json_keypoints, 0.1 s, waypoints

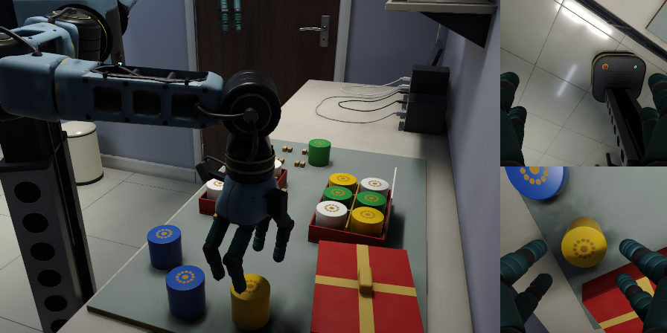R 331 -583 111, 0 0 -100, 76 64 0, 64, tips 19 -40 130, 19 40 131, -19 40 131, -19 -40 131. L 413 297 307, 0 0 -100, 0 -100 0, 112, tips 19 66 131, 19 -66 131, -19 -66 131, -19 66 131. Base. Camera 256 -1043 475, 15 89 -43, 99 -16 0
{"right": {"points": [331.4, -583.2, 231.0, 299.0, -610.1, 111.1, 363.0, -556.1, 110.9], "thumb": [18.8, -40.2, 130.4], "index": [18.6, 39.8, 130.5], "middle": [-18.6, 39.7, 130.9], "ring": [-18.6, -39.9, 130.9]}, "left": {"points": [413.4, 297.3, 426.6, 413.2, 231.5, 306.6, 413.2, 363.2, 306.7], "thumb": [18.6, 66.1, 131.0], "index": [18.6, -66.1, 131.0], "middle": [-18.6, -66.1, 131.0], "ring": [-18.6, 66.1, 131.0]}, "base": [0.0, 0.0, 0.000]}

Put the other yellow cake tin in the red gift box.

{"right": {"points": [331.3, -583.5, 223.3, 299.0, -611.1, 103.4, 362.9, -556.1, 103.2], "thumb": [18.8, -40.4, 130.4], "index": [18.6, 40.2, 130.5], "middle": [-18.6, 40.4, 130.8], "ring": [-18.6, -40.6, 130.8]}, "left": {"points": [413.1, 297.3, 426.6, 413.0, 231.5, 306.7, 413.0, 363.2, 306.6]}, "base": [0.1, 0.2, 0.000]}
